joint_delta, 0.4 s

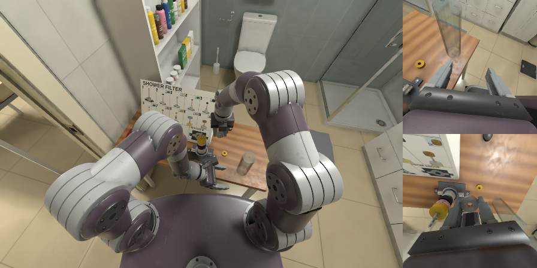R joints -15 17 37 86 -1 39 -165, 445 -88 183, 1 -1 -100, 2 -100 1, 39. L joints -32 6 78 96 126 52 0, 255 -101 109, 5 -79 -62, -100 -6 -1, 78. Torso joints 733. Base. Head 0 56. Camera 13 0 817, 56 0 -83, 0 -100 0

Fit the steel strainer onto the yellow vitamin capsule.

R411475447482509600485490 E500500
